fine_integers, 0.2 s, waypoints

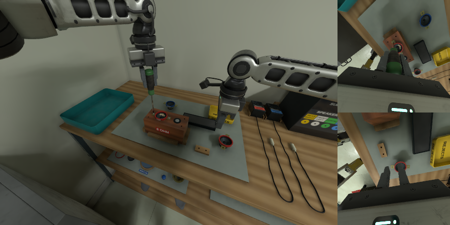R 425 -185 995, 0 -1 -100, 94 -35 1, 22. L 526 76 1103, 1 -1 -100, 39 -92 1, 29. Base. Head 0 40. Camera 124 1 1294, 77 1 -64, 1 -100 0
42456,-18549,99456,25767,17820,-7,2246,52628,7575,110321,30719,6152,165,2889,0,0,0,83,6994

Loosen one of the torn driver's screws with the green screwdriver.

42525,-18566,99498,25770,17821,-12,2247,52544,7582,109821,28000,14007,-96,0,-1,0,-3,83,6992
